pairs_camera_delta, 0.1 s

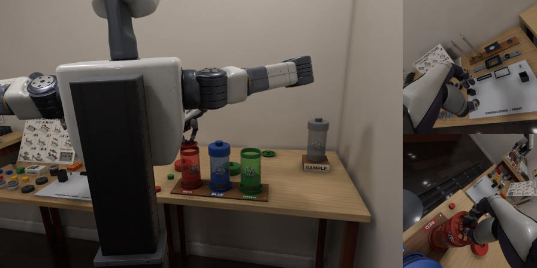R -52 25 1127, 5 95 31, -100 5 0, 6, tips 15 37 124, 23 58 125, 6 60 125, -10 43 56, -22 42 51. L -584 -39 1210, 5 95 31, 1 31 -95, 32, tips 15 -24 124, 24 -70 125, 6 -70 125, -10 -40 66, -22 -39 60. Base. Camera 1391, -5 -95 -30

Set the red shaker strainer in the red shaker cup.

R: position x=+0 y=+0 z=+0 rotation rx=-0.2 ry=+0.0 rz=+0.0 grip=-6 thumb thumb_x=+1 thumb_y=+15 thumb_z=-5 index index_x=-1 index_y=-7 index_z=-3 middle middle_x=+0 middle_y=-8 middle_z=-3 ring ring_x=+0 ring_y=+0 ring_z=+0 little little_x=+0 little_y=+0 little_z=+0 | L: position x=+0 y=+0 z=+0 grip=-1 thumb thumb_x=+0 thumb_y=+0 thumb_z=+0 index index_x=+0 index_y=+0 index_z=+0 middle middle_x=+0 middle_y=-1 middle_z=+0 ring ring_x=+0 ring_y=+0 ring_z=+0 little little_x=+0 little_y=+0 little_z=+0
